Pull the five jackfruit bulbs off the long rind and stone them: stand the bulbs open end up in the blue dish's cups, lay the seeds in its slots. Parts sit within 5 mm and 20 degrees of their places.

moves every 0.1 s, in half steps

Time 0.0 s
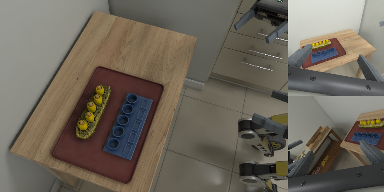C561 R583641372424530442456542579110e629682446 L580641316427532560568526568110e611678236

hold
B503500501
B511500502
B523500505
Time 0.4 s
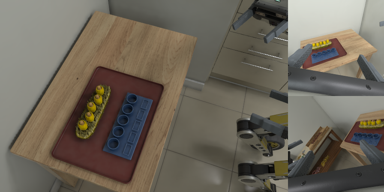C561 R580640372424530442456542579110e627682446 L577641316427532560568527569110e610678236

B534500507
B544500509
B552501511
B559501513
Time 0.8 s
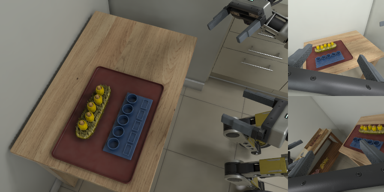C561 R559641372426530440453542578110e606682447 L558641315425532557565527571110e595678237

B563501514
B565501514
B566501514
B564501514
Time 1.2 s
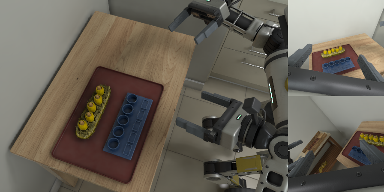C561 R530641370429530436450542576110e574682448 L531641314422532554562526574110e572678237

B561500513
B555500512
B548501510
B539501508
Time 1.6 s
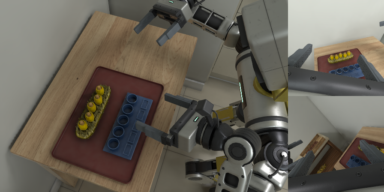C561 R506641368431530434447542574110e546682447 L509641312421532552560526576110e551678236

B529500506
B518500504
B508500502
hold
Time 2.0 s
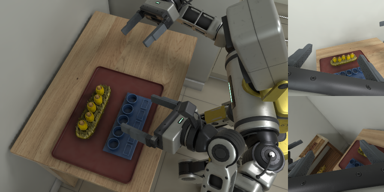C561 R499641367432530433447542573110e535682446 L502641311420532551559526576110e544678236

hold
hold
hold
hold
Le517488487
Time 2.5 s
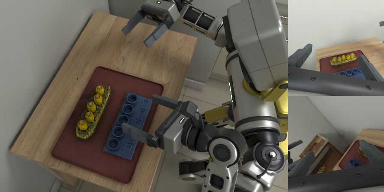C561 R499641367432530433447542574110e536682446 L503641311420532551559526576110e544678236

Le532480476
Le538476474
Le540474476
Le540474478
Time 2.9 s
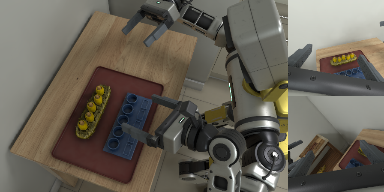C561 R499641367432530433447542574110e535683446 L503641311420532551559526576110e551673231

Le532478484
hold
hold
hold
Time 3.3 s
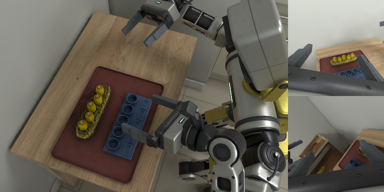C561 R499641367432530433447542574110e535682446 L503641311420532551559526576110e555670229

R489514494504498499460 L489514504498504498460
R477532485508494500460 L474532509497508493460
R458556475515490499460 L454556513494514489460
R446572468521486498467 L443572518493520486460
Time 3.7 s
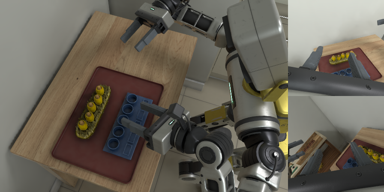C561 R494647364435535433444537574068e534686445 L497648313425537555565525572062e554673229

R440580465523484499500 L436580521493520486460
R440580466521486498500 L434582521493520486467
R440580466521486498500 L437580519493520484500e474522517
R440580465523486499500 L437580519493520484500
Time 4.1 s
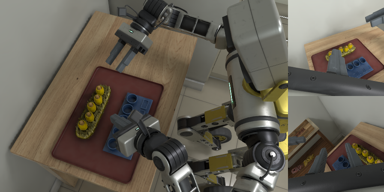C561 R481665357443547432436526572044e532691440 L483665317439548563578520560000e549680232

R440580465523486499500 L437580519493520486500
R440580465521484498500 L437582519493520486500
R440580465521484498500 L437580519493520484500
R442580465523486499500 L437580517493522484500
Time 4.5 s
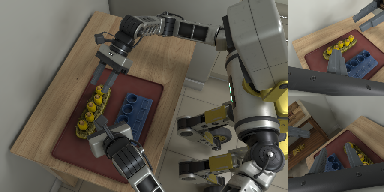C561 R468682349452558435428515567044e528694431 L469683321456558568588514546000e540685239

R442580465522486501500 L437580517493522486500
R442582467520486500500 L439582517493520486500
R449590471518488500500 L445588517492516488500
R456594474516490499500 L452594512492514490500
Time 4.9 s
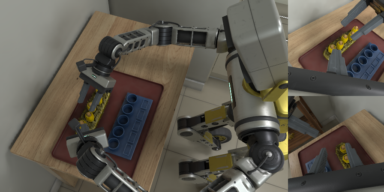C561 R456701341459568440421505561044e525695420 L456701325473565571595506531000e530690252

R464582478515492499500 L459586510494512490500
R469564483512494501500 L465568509496510491500
R478538487508496500500 L476544505497508495500
R487520493504496499500 L485522503498504498500
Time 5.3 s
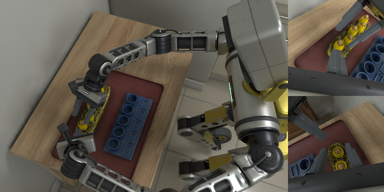C561 R449716337463574444417501556044e523696411 L449717327484569571598500522000e524693264

R495506497502498500500 L492508500
hold
hold
hold
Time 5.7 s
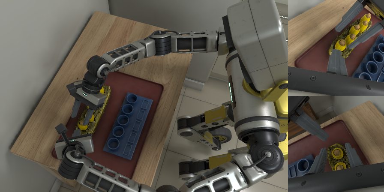C561 R449716337463574445417500556044e523696410 L448717327484569570598500522000e524693265

R500518500 L503520507
R502538500 L507540516
R502546500 L508548518
R500536498 L506540518
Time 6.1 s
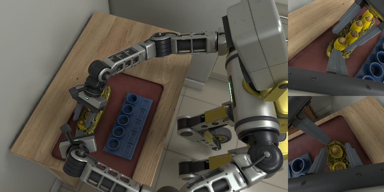C561 R449724337463574445417500556044e524700411 L449725330484569570597500522000e524697264

R500526498 L506530511
R500518498 L503520505
R500510500 L500510500
R500504500 L500508500498500500500
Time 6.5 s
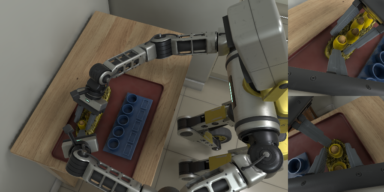C561 R449727337463574445417500556044e524702411 L450728331484569571597500522000e525699265

hold
R500500500500500500479
hold
hold
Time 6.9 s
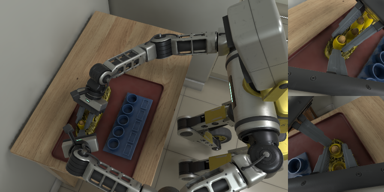C561 R449727337463574445417500556030e524702411 L450728331484569570597500522000e525699265

hold
hold
hold
R500488500500500500490
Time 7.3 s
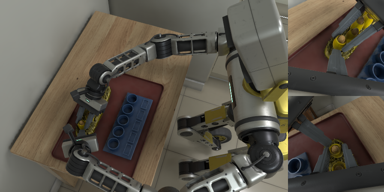C561 R449727337463574445417500556030e524702411 L450728331484569570597500522000e525699265

R500476500
R500458498
R507462495500502500500
R526478483500506500500
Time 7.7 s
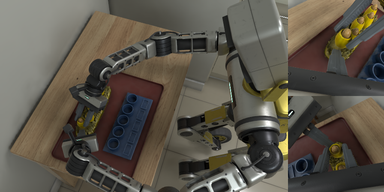C561 R450719336462574445418500557030e524699411 L450728331484569570597500522000e525699265

R549500474500510500500e507522514
R567514463500512500500
R579516458500514498500
R584516453500516498500
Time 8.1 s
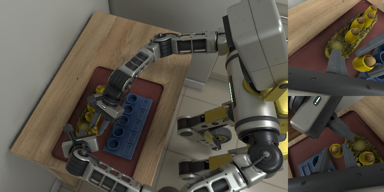C561 R466721328456574449424500565030e525703414 L450728331484569570597500522000e525699265

R580516454500516500500
R563514465498512500500
R542508476498506498500
R521504488500502498500
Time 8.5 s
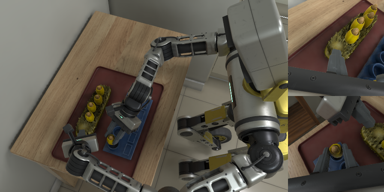C561 R478724321453574452429500570030e526707412 L450728331484569570597500522000e525699265

hold
hold
hold
R498514500
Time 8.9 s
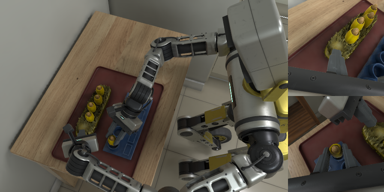C561 R478724321453574452429500570030e526707411 L450728331484569570597500522000e525699265

R498528500
R500532500
R500526500
R500520500
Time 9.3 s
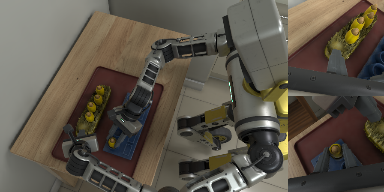C561 R478730321453574452429500570030e527710412 L450728331484569570597500522000e525699265

R498514502500502500514
hold
R500502500500500500500
hold
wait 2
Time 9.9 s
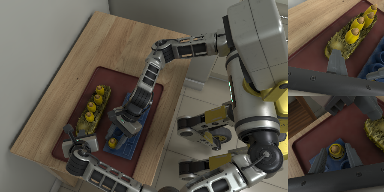C561 R478731321453574453429500571044e527711412 L450728331484569570597500522000e525699265

R500482500
R500462500 L500504498
R498438500 L500498498
R493430505500498500500 L500488500
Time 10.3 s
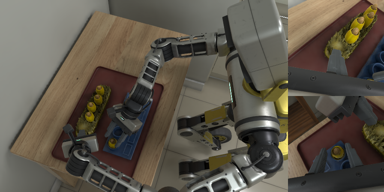C561 R478724321453574453429500571044e526707411 L450728331484569570597500522000e525699264

R479446522502494498500 L505478507
R460472543503490497500 L513476515
R442490559505488497500 L526486524
R434500568505486495500 L532496532
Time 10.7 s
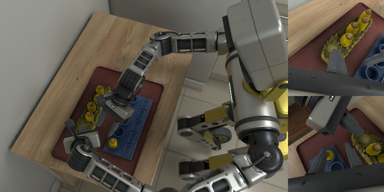C561 R470716329457576451425500566044e525701415 L453724334484570570597500522000e525698263

R433502572505484495500 L522500521
R436500568505484497500 L509500508
R448500552505488497500 L500500500
R466502536502492498500
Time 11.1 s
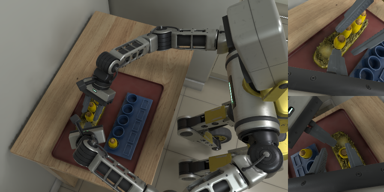C561 R457716343465579450418500557044e524697417 L455724337484570570597500522000e526698262

R484500517
R494500507
hold
hold
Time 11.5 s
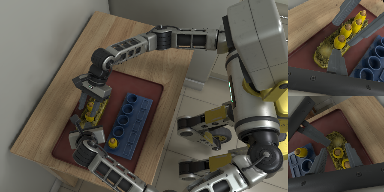C561 R454716345466579449417500556044e524696418 L455724337484570570597500522000e526698262

R500520500 L500508500
R500538500 L500518500
R500546500502502498500 L498522500
R500538500 L498518500500502500500
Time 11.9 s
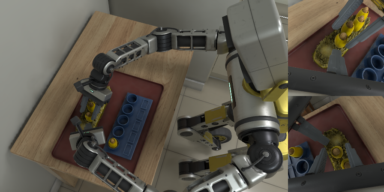C561 R454723345466580450418500557044e525700418 L455727337484570570598500522000e526700262

R500528500 L500514500
R500518502 L502508500
R500510500 L502508500
hold
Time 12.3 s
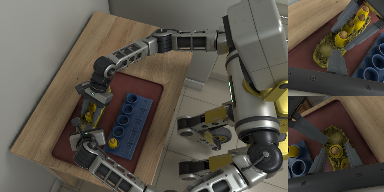C561 R454727345466580451418500557044e526702418 L455728337484569570598500522000e526700262

hold
R498500500500500500479
hold
hold
